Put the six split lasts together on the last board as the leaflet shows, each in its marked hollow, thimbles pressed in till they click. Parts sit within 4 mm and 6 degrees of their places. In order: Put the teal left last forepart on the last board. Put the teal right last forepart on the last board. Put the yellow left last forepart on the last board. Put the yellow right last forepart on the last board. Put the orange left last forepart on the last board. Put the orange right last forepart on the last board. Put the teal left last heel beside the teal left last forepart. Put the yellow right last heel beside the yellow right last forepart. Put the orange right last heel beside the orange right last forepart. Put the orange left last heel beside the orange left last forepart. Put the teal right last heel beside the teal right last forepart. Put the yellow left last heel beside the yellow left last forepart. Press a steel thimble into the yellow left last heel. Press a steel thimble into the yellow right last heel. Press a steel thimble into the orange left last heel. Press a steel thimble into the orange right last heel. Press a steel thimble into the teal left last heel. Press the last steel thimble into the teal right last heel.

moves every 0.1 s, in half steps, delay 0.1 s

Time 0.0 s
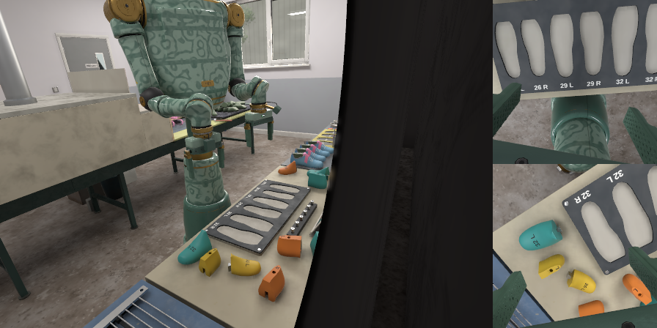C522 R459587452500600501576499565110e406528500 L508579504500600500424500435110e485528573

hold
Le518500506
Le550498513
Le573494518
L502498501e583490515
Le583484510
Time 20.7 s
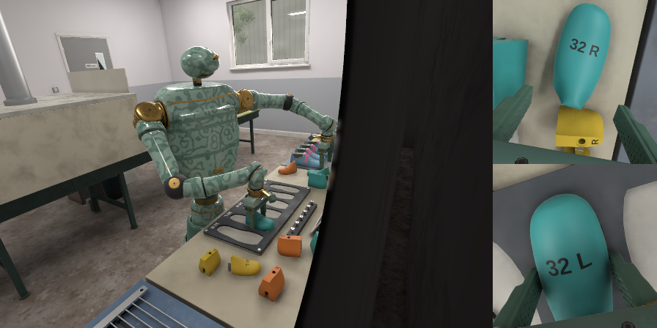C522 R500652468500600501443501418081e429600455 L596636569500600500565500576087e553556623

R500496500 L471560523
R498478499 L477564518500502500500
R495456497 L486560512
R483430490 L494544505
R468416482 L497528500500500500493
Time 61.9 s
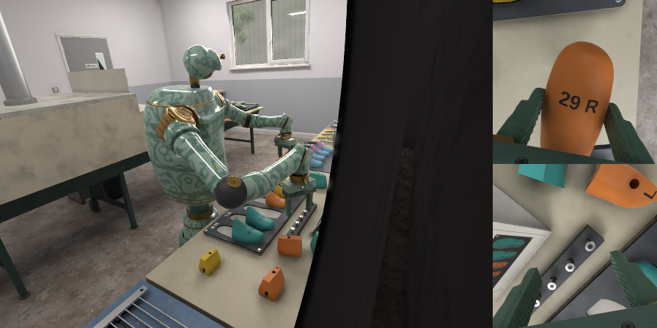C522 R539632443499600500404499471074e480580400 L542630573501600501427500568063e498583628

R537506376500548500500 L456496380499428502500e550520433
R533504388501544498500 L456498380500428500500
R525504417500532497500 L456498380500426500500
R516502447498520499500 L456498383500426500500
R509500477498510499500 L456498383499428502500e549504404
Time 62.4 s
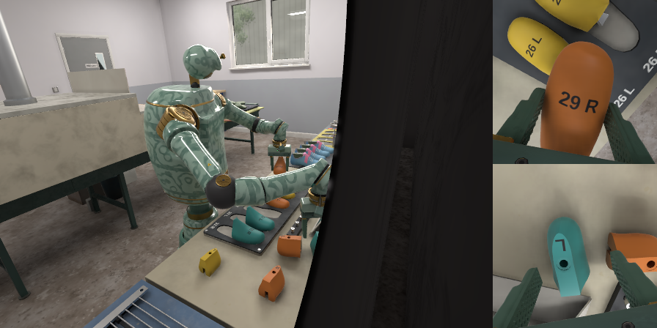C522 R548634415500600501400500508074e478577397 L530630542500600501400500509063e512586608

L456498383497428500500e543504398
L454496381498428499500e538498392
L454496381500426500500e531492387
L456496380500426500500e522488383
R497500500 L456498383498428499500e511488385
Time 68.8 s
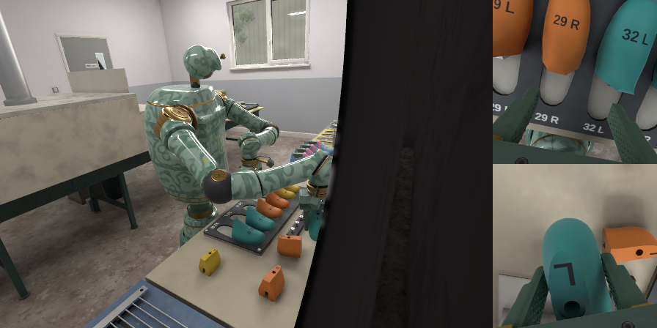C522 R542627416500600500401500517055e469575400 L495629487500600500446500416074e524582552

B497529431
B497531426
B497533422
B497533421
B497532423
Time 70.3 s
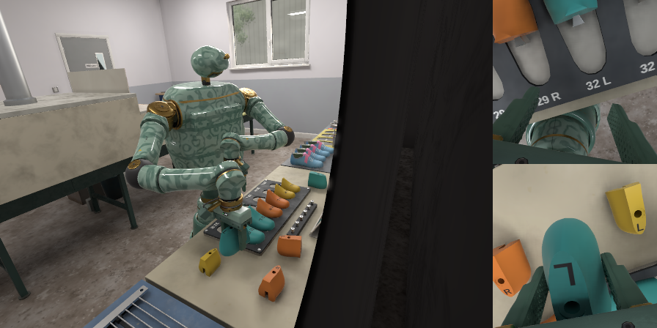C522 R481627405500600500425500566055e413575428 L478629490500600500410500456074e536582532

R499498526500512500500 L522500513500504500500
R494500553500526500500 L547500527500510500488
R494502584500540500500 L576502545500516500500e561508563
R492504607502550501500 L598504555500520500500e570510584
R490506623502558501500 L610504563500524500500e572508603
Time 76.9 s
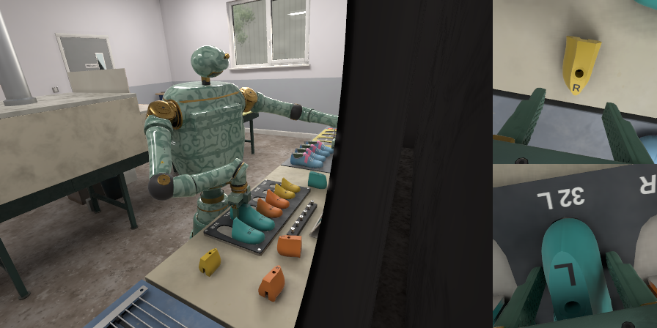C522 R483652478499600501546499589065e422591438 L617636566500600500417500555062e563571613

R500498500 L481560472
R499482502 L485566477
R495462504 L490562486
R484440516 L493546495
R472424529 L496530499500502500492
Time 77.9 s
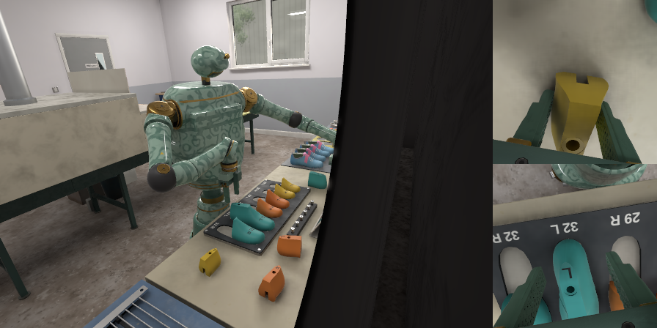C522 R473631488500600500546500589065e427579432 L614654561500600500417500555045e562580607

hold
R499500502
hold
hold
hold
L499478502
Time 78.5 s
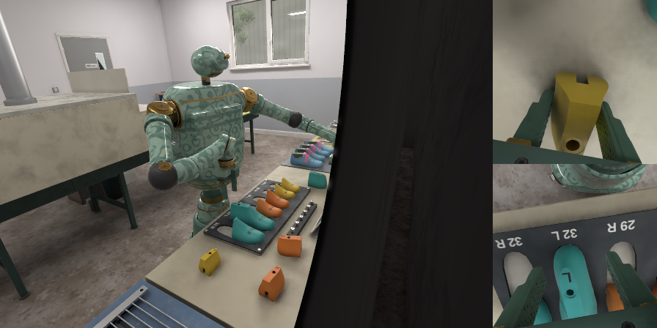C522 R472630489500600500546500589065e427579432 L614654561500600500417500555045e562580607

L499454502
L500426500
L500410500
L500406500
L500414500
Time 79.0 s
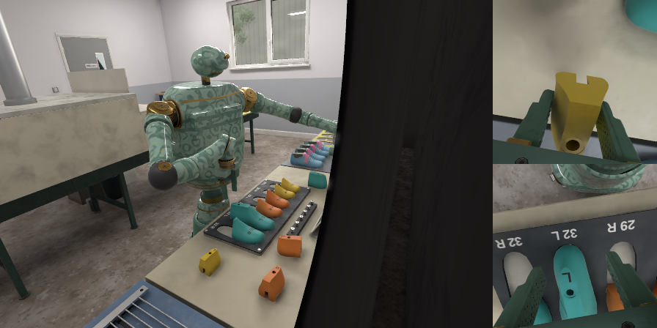C522 R472630489500600500546500589065e427579432 L614636561501600500417500555045e563572612

L500436500
L500458500
L500480500
hold
L499498502
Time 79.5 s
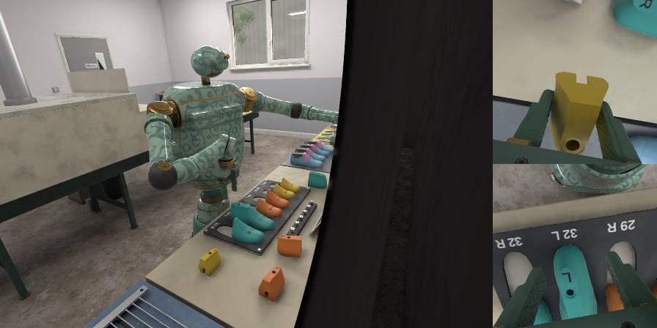C522 R472630489500600500546500589065e427579432 L614627561500600500417500556045e564568613

hold
B500500501
B499496509
B498490523
B497483539
B496478552
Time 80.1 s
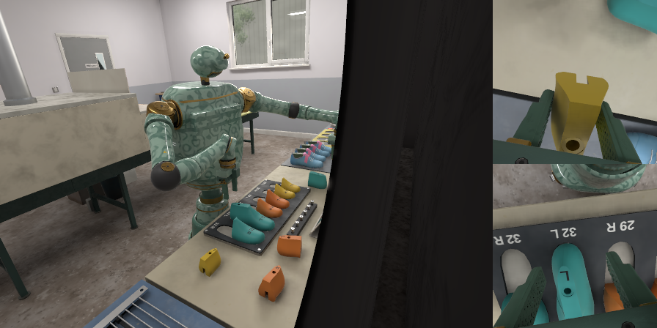C522 R473630489500600500540500592065e432579429 L610627569500600500414500550045e557568619

B496473563
B496470570
B496469573
B495470570
B495473563
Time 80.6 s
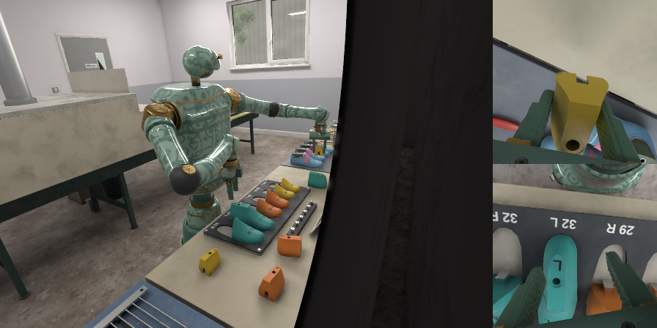C522 R476630488500600500517500599065e451579420 L589626600500600500404500528045e526568635

B496478552
B497484538
L501500498502500501500 B499490522
hold
hold
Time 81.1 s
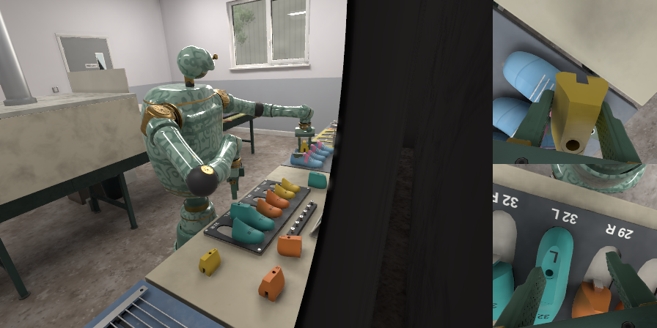C522 R478630488500600500505500600065e461579418 L577626612500600501401500516045e510568639

hold
L499498502
hold
hold
hold
hold
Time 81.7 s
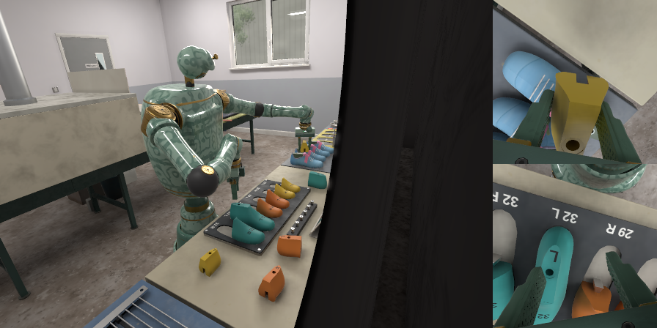C522 R478630488500600500505500600065e461579418 L577626612500600501401499516045e511568639

R504500473500494500500 L482502480500492500500
R512502445500486500503 L464506457500482500500
R520504411500478500500 L443512432500472500500
R525504385500470500500 L427516413500466500500
R529504370498468499500 L418520402499462502500
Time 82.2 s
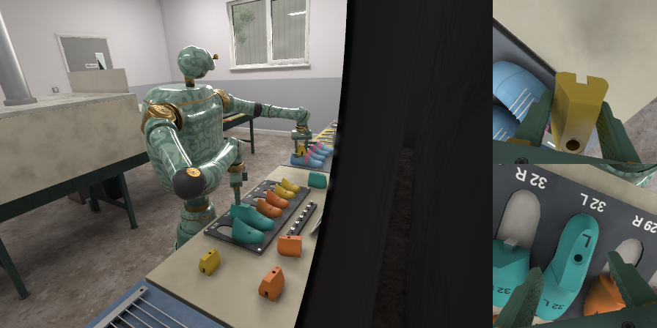C522 R482630471500600501490499600068e447576407 L567629599500600501400500498045e508568641

R530506369498466499500 L414520400499460502500
R531506367498466499500 L414520400499458502500
R530504364498464499500 L414520397499458502500
R529504366497464500500 L412520396499458502500
R531504367497466500500 L414520397499458502500
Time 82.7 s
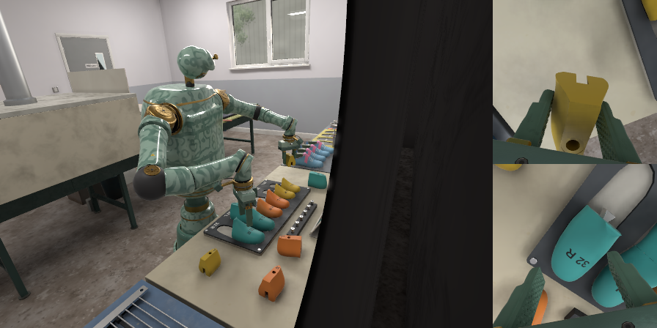C522 R490632437500600500460500592068e429569399 L545635573500600501408500461045e511574636

R531506367500466500500 L414520397497458500500
R531506367500466500500 L414520397497458500500
R530504369498466499500 L413518398500458500500
R531504370497466498500 L417518399500458500500
R530504379498466499500 L429518403499462502500e517546411
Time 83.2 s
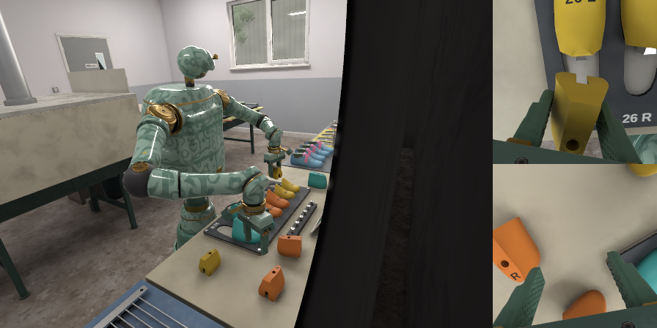C522 R498634402500600501435500576068e427567398 L522640547500600500429500430045e517585619

R526504391498470499500 L448518411499466502500
R521504419498478499500 L479514433499478502500
R513502450497486500500 L506508457498490499500
R508500479 L510504483
L505502496
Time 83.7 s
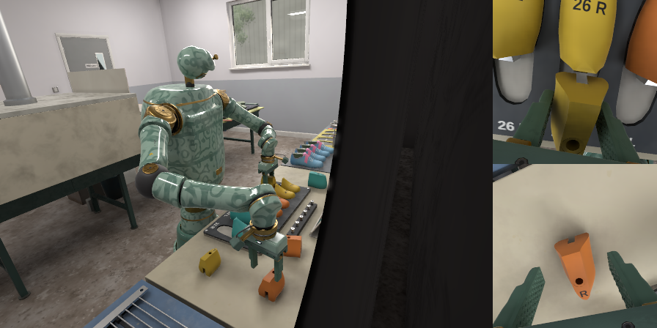C522 R503635383500600501423499564068e433569400 L517644531500600500442500419045e519591604

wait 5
L499498502
hold
hold
hold
L503502500
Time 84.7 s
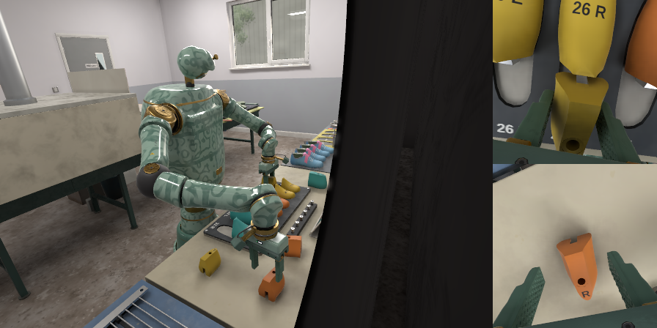C522 R503635383500600500423500564068e433569400 L518644532500600499442499419045e519591604

L505504496
L503506495
R500498500 L502506497
L501508498
L500510500
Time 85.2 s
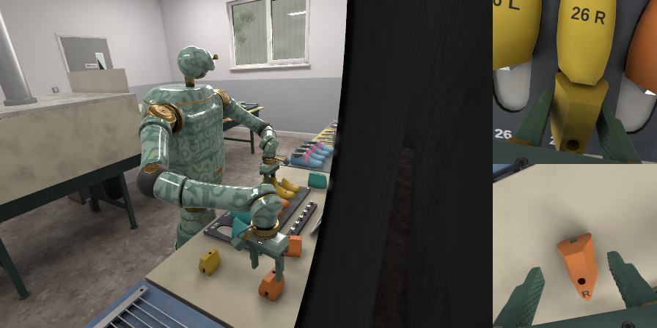C522 R503635383500600500423500564068e433569400 L519646531500600499442500419045e519592603

L500510500
L500510500
L500510500
L500510500
L500510500
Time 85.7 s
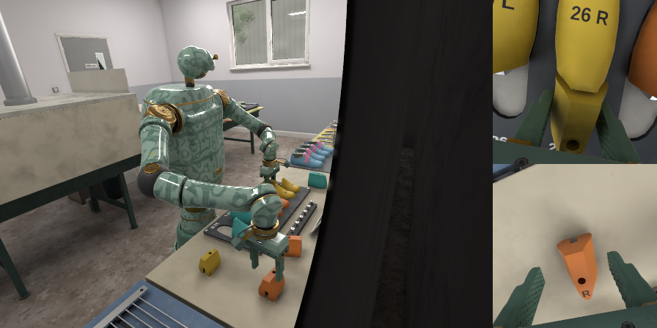C522 R503634383500600500423500564068e433569400 L519649531500600499442500419045e517593603

L500510500500498500500
L500510500
L500510500
L499510502
L499510502
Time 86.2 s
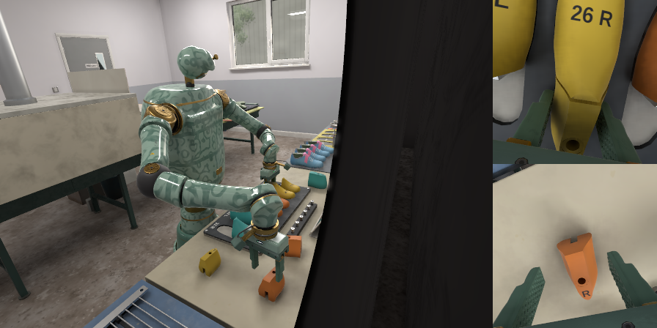C522 R503635383500600500423500564068e433569400 L519652531500600500442500418045e516594603

hold
L500498500
hold
hold
hold
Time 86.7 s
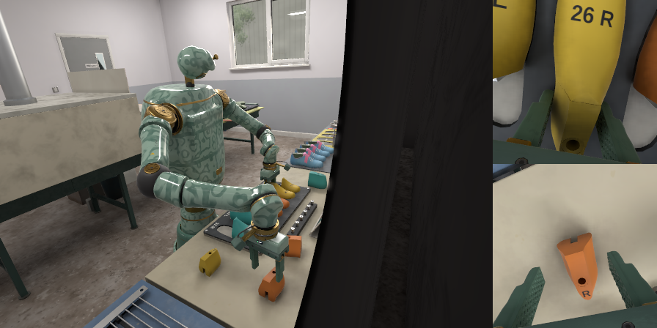C522 R503634383500600500423500564068e433569400 L519652531500600499442500418045e516595603

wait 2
R506514509 L499500502500500500510
R512530518
R517550524
R521562525 L499496502
R515566520 L497476500
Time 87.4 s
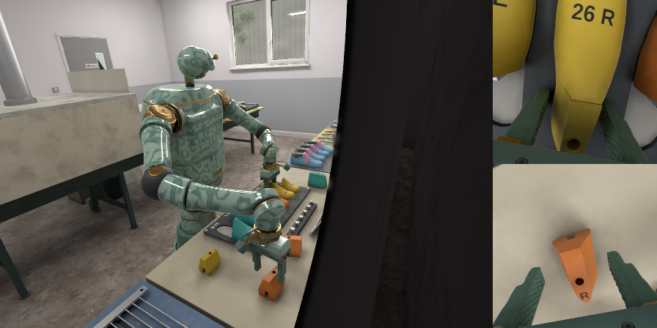C522 R506642387500600500423500564068e438573403 L519652531500600499442500418055e516594603

R508560513 L499452502
R502544504 L505424511
R500528500498500499491 L510408524
R500512500 L518418547
R499504502500500500476 L523442563
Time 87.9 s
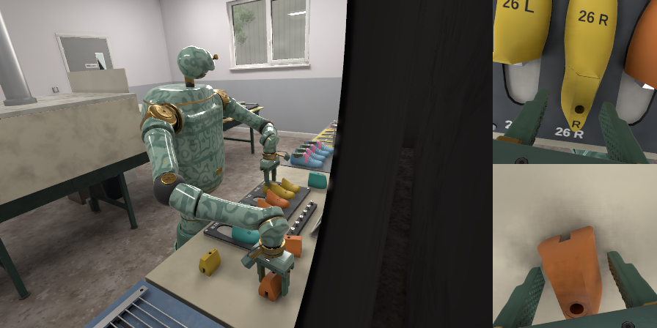C522 R508655389500600500423500563059e440578406 L520635534500600499442499418055e522583608

L521468560
L515484540
L508494520
hold
R500498500500500500490
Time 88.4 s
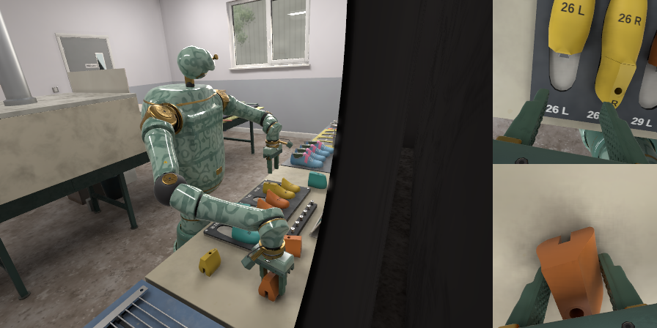C522 R508655389500600500423500563050e440578406 L524629545500600499442499418055e522579617

hold
R500494500 L499498504
R500474500 L507498522
R499446502 L515496545500498500500e480494542
R498410503 L525492575
R496390512500496500500 L533490595500496500500
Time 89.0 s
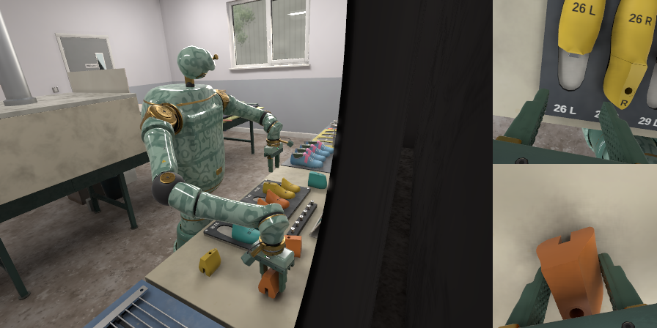C522 R508648389500600500423500563050e438574403 L526629551500600499443500418055e518577625

R493398544502482501500 L541490608500496500500
R486424581502466501500 L542490613500496500500
R481458612500454503500 L543488615500496500500
R478484627502448501500 L542488613503496500518
R477498631502446501500 L539490604503496500500
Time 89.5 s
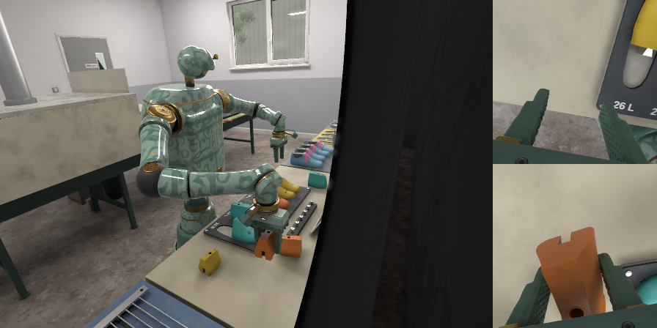C522 R505628407500600499409500542050e432568400 L537626579500600499446499416055e505564646

R478502634502444501500 L534490590
R478502634502444501500 L524492566500498500500
R478500634502444501500 L516494543
R478500634502444501500 L508498520
R478500634502444501500
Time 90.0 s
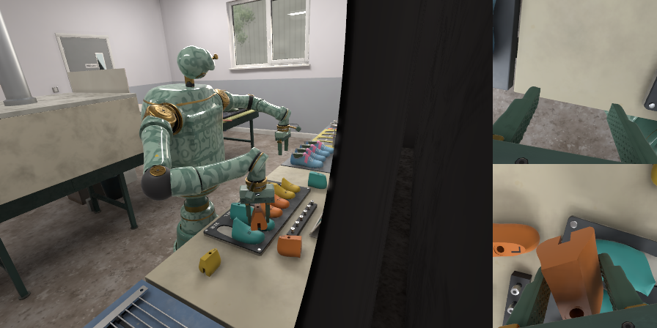C522 R499628441500600499400500493050e439573403 L544624597500600500447499415073e498557652

R478500634500444500500
R479500633500446500500
R479500633500446500500
R479500633502444501500
R479504633502444501500
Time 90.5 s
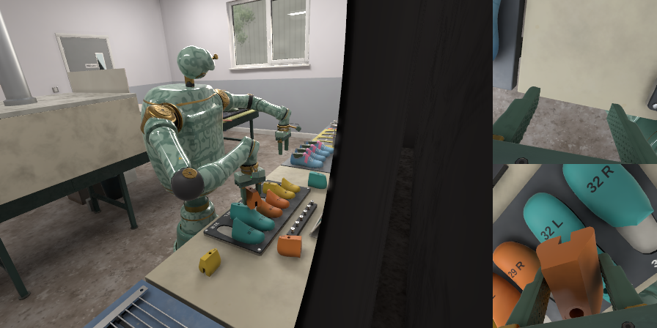C522 R494628475501600499416500446050e458579416 L544624598500600500447500415073e499557652

R483514623500448500500
R498544585500462500500e532552572
R515570545502476501500
R519568511503488500500 L498498499
R515546493
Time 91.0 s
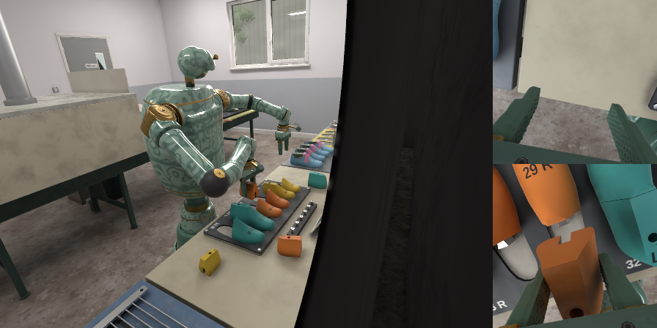C522 R493639498499600499440499420050e465591432 L544624598500600500447500415073e499557652

R507522493
R503508495
hold
hold
hold
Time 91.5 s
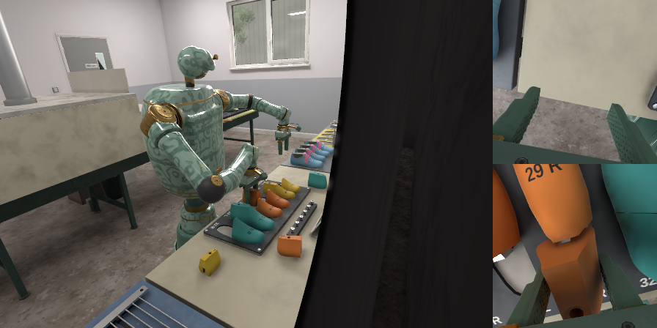C522 R495643497500600500440500420050e463593432 L544624598500600500447500415073e498557652

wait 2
R498502499
R501504496
R501506496
R501508498
R500510500
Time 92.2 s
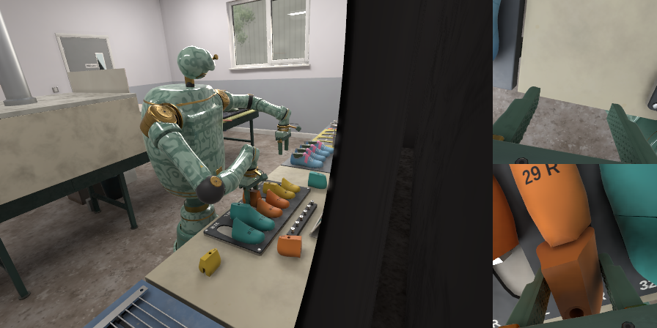C522 R495644497500600500440500420050e462594431 L544624598500600500447500415073e498557652

R500510500
R498510499
R498510499
R500510500
R500510500
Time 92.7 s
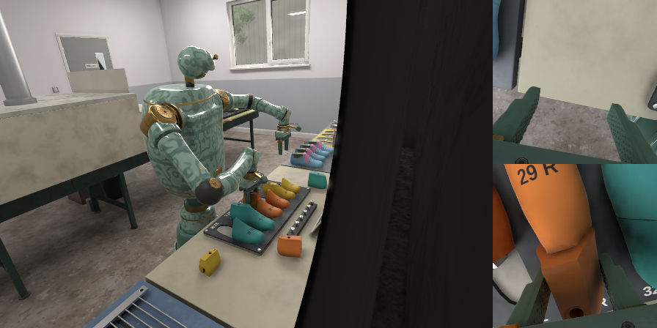C522 R495647496500600500440500420050e461595432 L544624598500600500447500415073e498557652

R500510500
R500510500
R500510500
R500510500
R500510500
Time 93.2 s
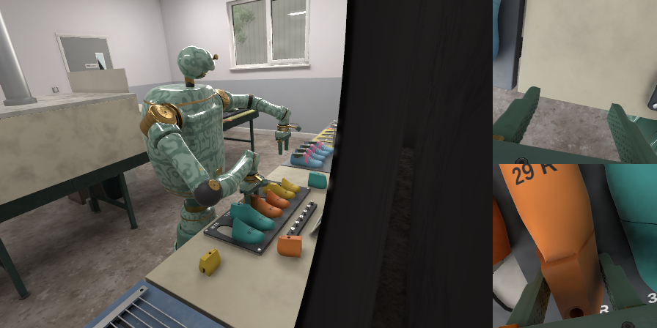C522 R495651496500600500440500420050e460597433 L544624598500600500447500415073e498557652

R500510500
R500508500
hold
R500498500
hold
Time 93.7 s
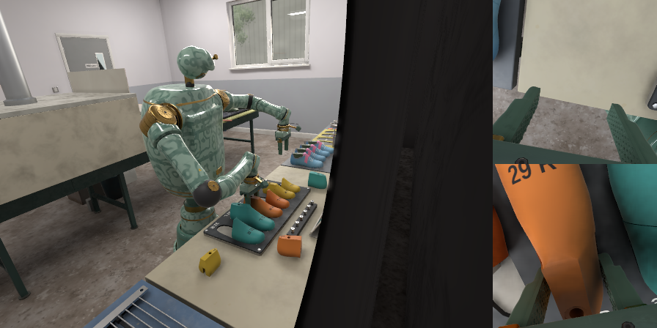C522 R495652496500600500440500420050e460597433 L544624598500600500447500415073e498557652

hold
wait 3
R500500500500500500510
R502496501
R502474501
R500446500
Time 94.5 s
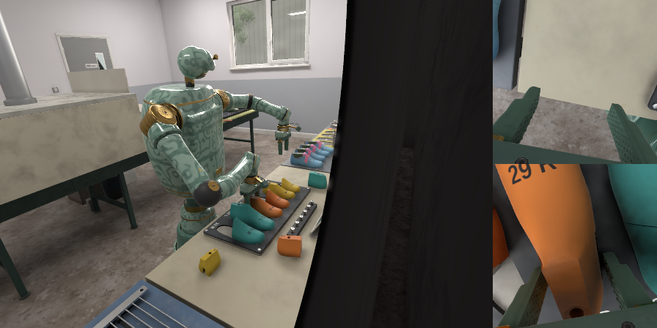C522 R496651497500600500440500420060e461596433 L544624598500600500447500415073e498557652

R502416494
R507398483500498500500
R525412451499492502500
R542440417499486502500e489456450
R554470394499482502500
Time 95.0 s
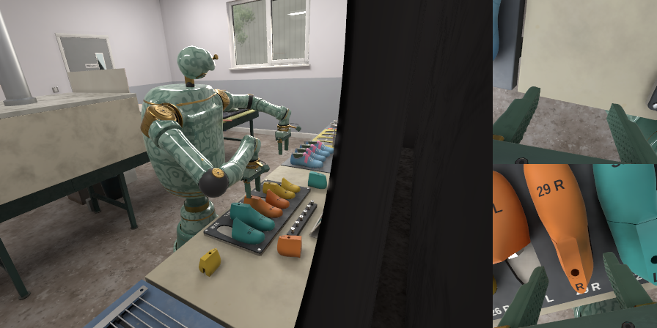C522 R499630490501600500443500418060e465582424 L544624598500600500447500415073e498557652

R558490384500482500507
R559498383500482500500
R559500383499480502500
R560498381497480500500
R560498381498482499500
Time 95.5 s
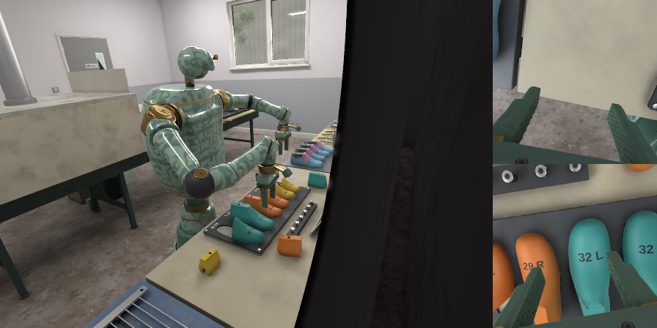C522 R515628460499600500459500409067e457580415 L544624598500600500447500415073e498557652

R559500383498482499500
R558502384498482499500e505502506
R554510394498482499500
R545520409498484499500
R530528440
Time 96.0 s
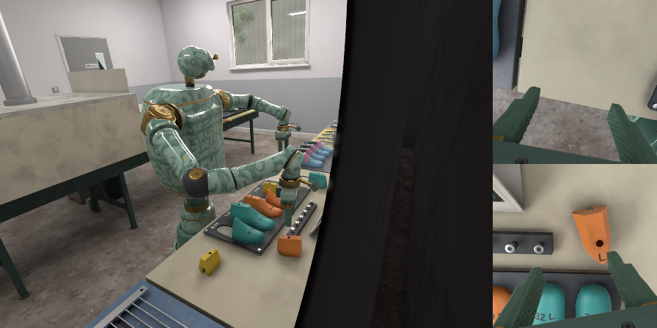C522 R530630431499600501474500403067e460579417 L544624598500600500447500415073e498557652

R515530472497496498500
R505520493
R502508501
hold
hold
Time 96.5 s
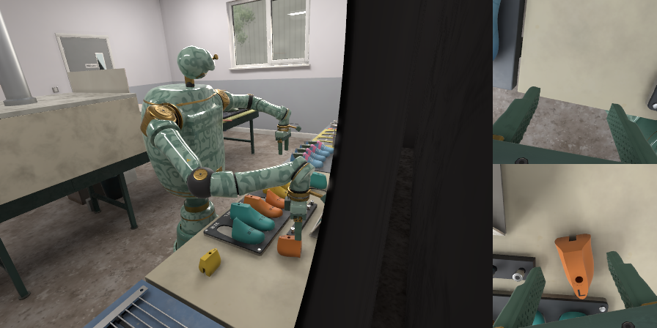C522 R533634425500600500477499403067e460581418 L544624598500600500447500415073e498557652

R490514503
R481532506
R473552510
R471562509
R477566505
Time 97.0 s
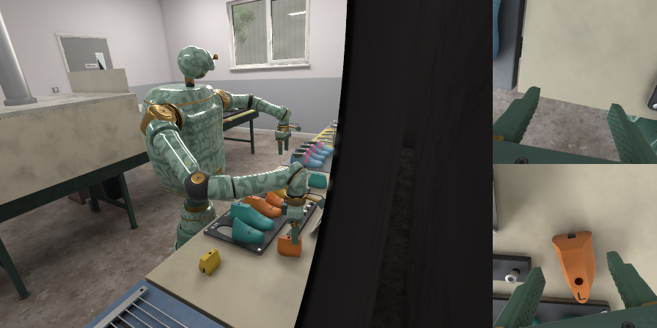C522 R529643427500600499477499403067e456586418 L544624598500600500447500415073e498557652

R486560502
R493546503
R499530502501500498492
R500514500
hold
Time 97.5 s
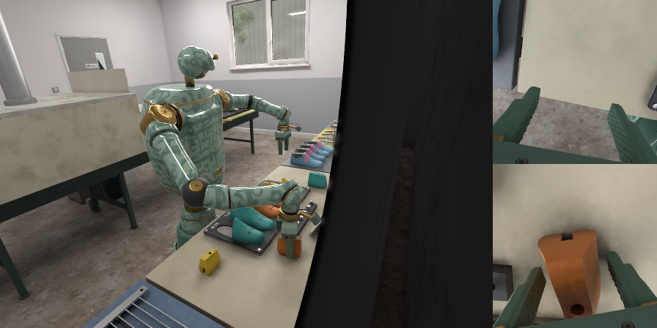C522 R526655427500600500477500403059e455590421 L544624598500600500447500415073e498557652

R499498502500500500500
R499498502500500500483
hold
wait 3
R500500500500500500490
hold
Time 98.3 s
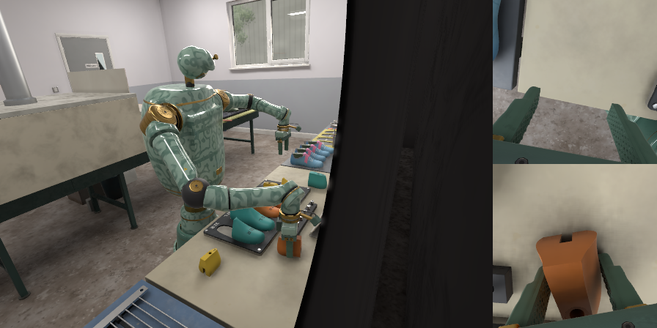C522 R526655427500600500477500403050e454590421 L544624598500600500447500415073e498557652

hold
R500474500
R500446500
R499412502
R496394509
R489396539502504501500
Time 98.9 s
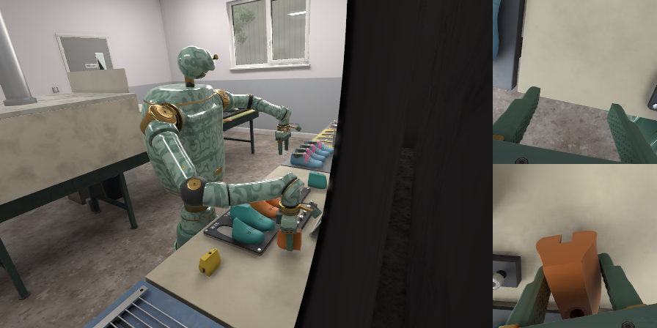C522 R526642428501600500477500403050e454584416 L544624598500600500447500415073e498557652

R479418571500506503500
R470452601499508502500
R464482619500510500500
R464498626502510501500
R463500628502510501500
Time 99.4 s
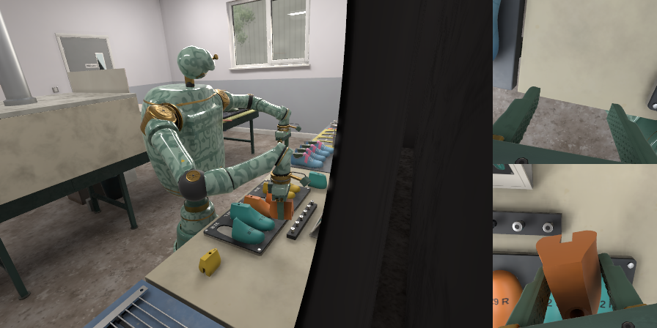C522 R520628450501600499470499405050e457581416 L544624598500600500447500415073e498557652

R463498628502510501500
R463498628502510501500
R462498625502510501500
R461500627502510501500e551508559
R461498627500510500500e553508567
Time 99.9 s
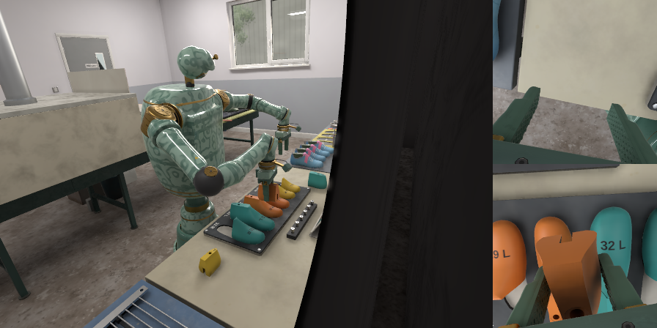C522 R510628483500600499461499408050e468582427 L544624598500600500447500415073e499557652

R464500626500510500500
R465506625500510500500
R471516617502510501500
R489546578503508500500
R508572537e479558544
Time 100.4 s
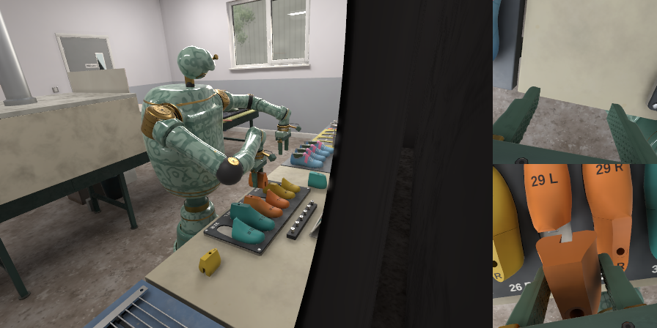C522 R502631514500600499453499412050e479585447 L544624598500600500447500415073e499557652

R515566506501502498500e470554521
R513544495
R507522493
R503508495
hold
